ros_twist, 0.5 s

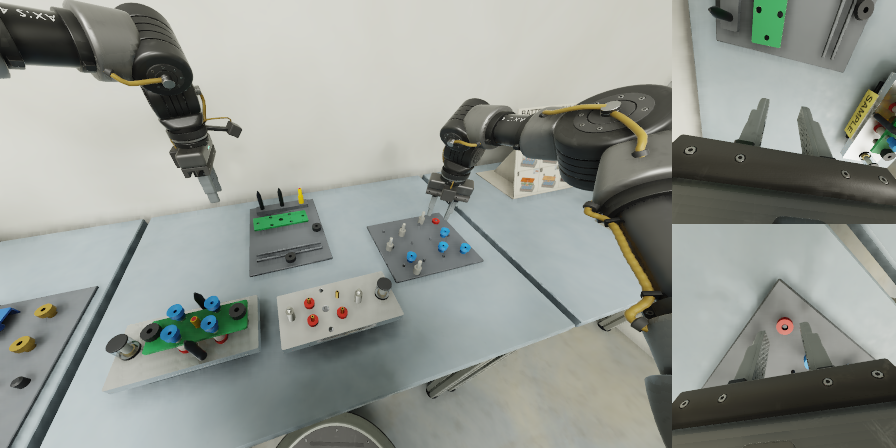R 668 -304 904, 0 0 -100, -38 -92 0, 38. L 570 300 1043, 0 0 -100, -96 -29 0, 36. Base. Head 1 43. Camera 133 2 1352, 73 1 -68, 2 -100 0

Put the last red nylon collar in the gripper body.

right_twist: {linear: {x: 0.001, y: 0.000, z: -0.034}, angular: {x: 0.00, y: 0.00, z: 0.00}}
right_gripper: {position: 0.038}
left_twist: {linear: {x: 0.000, y: 0.000, z: 0.000}, angular: {x: 0.00, y: 0.00, z: 0.00}}
left_gripper: {position: 0.036}
cmd_vel: {linear: {x: 0.000, y: 0.000}, angular: {z: 0.000}}
head: {pan: 0.00, tilt: 0.00}
